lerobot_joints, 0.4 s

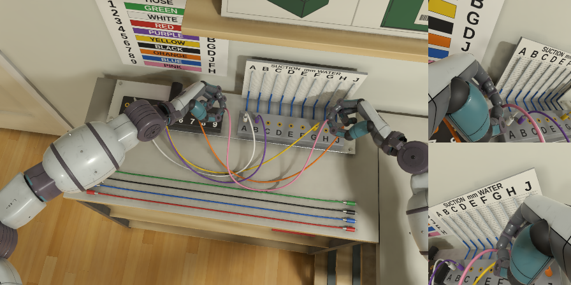R joints 110 53 -72 75 122 -40 21, 941 -252 142, -1 85 -53, 100 1 0, 0, tips 22 49 134, 28 65 137, 9 56 78. L joints 123 43 -93 86 96 -24 58, 935 45 126, 1 -81 -59, -100 -1 1, 0, tips 23 -48 134, 28 -65 136, 9 -56 78. Torso joints 293. Base. Camera 478 -9 1094, 34 6 -94, 16 -99 -1
{"right_j1.pos": 110.0, "right_j2.pos": 53.1, "right_j3.pos": -71.8, "right_j4.pos": 75.4, "right_j5.pos": 122.0, "right_j6.pos": -39.5, "right_j7.pos": 21.1, "right_grip.pos": 0, "right_thumb_x.pos": 21.9, "right_thumb_y.pos": 48.6, "right_thumb_z.pos": 133.7, "right_index_x.pos": 27.7, "right_index_y.pos": 65.0, "right_index_z.pos": 136.5, "right_middle_x.pos": 8.8, "right_middle_y.pos": 56.3, "right_middle_z.pos": 77.9, "left_j1.pos": 122.9, "left_j2.pos": 42.6, "left_j3.pos": -93.2, "left_j4.pos": 85.5, "left_j5.pos": 95.9, "left_j6.pos": -23.5, "left_j7.pos": 58.4, "left_grip.pos": 0, "left_thumb_x.pos": 22.8, "left_thumb_y.pos": -48.4, "left_thumb_z.pos": 134.4, "left_index_x.pos": 27.6, "left_index_y.pos": -65.4, "left_index_z.pos": 136.1, "left_middle_x.pos": 8.8, "left_middle_y.pos": -55.7, "left_middle_z.pos": 77.9, "t1.pos": 293.3, "forward.pos": 0.0, "left.pos": 0.0, "turn_left.pos": 0.0}

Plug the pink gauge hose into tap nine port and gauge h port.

{"right_j1.pos": 110.2, "right_j2.pos": 53.1, "right_j3.pos": -71.8, "right_j4.pos": 75.5, "right_j5.pos": 122.0, "right_j6.pos": -39.6, "right_j7.pos": 21.3, "right_grip.pos": 0, "right_thumb_x.pos": 26.0, "right_thumb_y.pos": 59.9, "right_thumb_z.pos": 127.6, "right_index_x.pos": 30.0, "right_index_y.pos": 53.9, "right_index_z.pos": 129.4, "right_middle_x.pos": 8.8, "right_middle_y.pos": 56.2, "right_middle_z.pos": 78.0, "left_j1.pos": 124.6, "left_j2.pos": 41.8, "left_j3.pos": -97.1, "left_j4.pos": 85.7, "left_j5.pos": 91.0, "left_j6.pos": -23.4, "left_j7.pos": 62.5, "left_grip.pos": 0, "left_thumb_x.pos": 25.8, "left_thumb_y.pos": -60.6, "left_thumb_z.pos": 128.3, "left_index_x.pos": 29.6, "left_index_y.pos": -54.3, "left_index_z.pos": 129.5, "left_middle_x.pos": 8.7, "left_middle_y.pos": -55.7, "left_middle_z.pos": 78.1, "t1.pos": 291.8, "forward.pos": 0.0, "left.pos": 0.0, "turn_left.pos": 0.0}
